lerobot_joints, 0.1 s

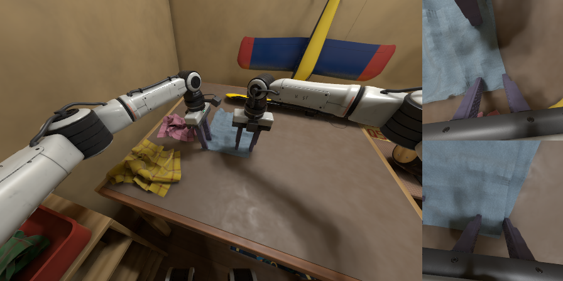R joints 92 26 -99 76 -85 82 59, 546 -135 797, 0 3 -100, -17 -99 -3, 46. L joints 82 7 -79 51 88 -88 -65, 575 19 799, -6 -20 -98, -95 30 0, 42. Torso joints 260. Base. Head 0 45. Camera 151 0 1231, 71 0 -71, 0 -100 0
{"right_j1.pos": 92.0, "right_j2.pos": 25.6, "right_j3.pos": -98.5, "right_j4.pos": 75.8, "right_j5.pos": -85.4, "right_j6.pos": 81.8, "right_j7.pos": 59.5, "right_grip.pos": 36, "left_j1.pos": 81.6, "left_j2.pos": 6.9, "left_j3.pos": -78.6, "left_j4.pos": 50.7, "left_j5.pos": 87.8, "left_j6.pos": -87.5, "left_j7.pos": -64.8, "left_grip.pos": 33, "t1.pos": 259.6, "forward.pos": 0.0, "left.pos": 0.0, "turn_left.pos": 0.0, "pan.pos": 0.1, "tilt.pos": 45.0}

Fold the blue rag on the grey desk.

{"right_j1.pos": 91.8, "right_j2.pos": 25.6, "right_j3.pos": -98.6, "right_j4.pos": 75.8, "right_j5.pos": -85.6, "right_j6.pos": 81.6, "right_j7.pos": 59.5, "right_grip.pos": 36, "left_j1.pos": 81.4, "left_j2.pos": 6.9, "left_j3.pos": -78.6, "left_j4.pos": 50.6, "left_j5.pos": 87.7, "left_j6.pos": -87.4, "left_j7.pos": -64.9, "left_grip.pos": 33, "t1.pos": 259.5, "forward.pos": 0.0, "left.pos": 0.0, "turn_left.pos": 0.0, "pan.pos": 0.3, "tilt.pos": 45.0}
